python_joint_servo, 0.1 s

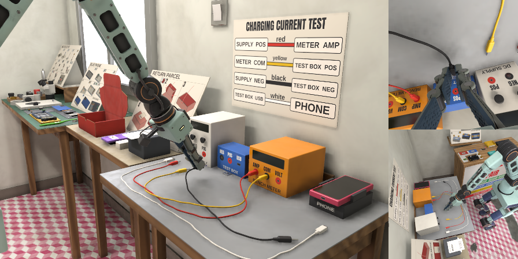R joints -6 31 -1 118 18 -4 -16, 611 44 809, 57 2 -82, -5 100 -1, 10. Torso joints 257. Base. Camera 47 -700 1152, 58 77 -25, 80 -60 -1
arm.servo_j([-0.104, 0.541, -0.017, 2.067, 0.312, -0.078, -0.273])
arm.gripper.move(0.010)
torso.move(0.257)
base.move(0.000, 0.000, 0.000)

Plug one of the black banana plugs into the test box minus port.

arm.servo_j([-0.242, 0.607, -0.129, 1.934, 0.376, -0.006, -0.244])
arm.gripper.move(0.006)
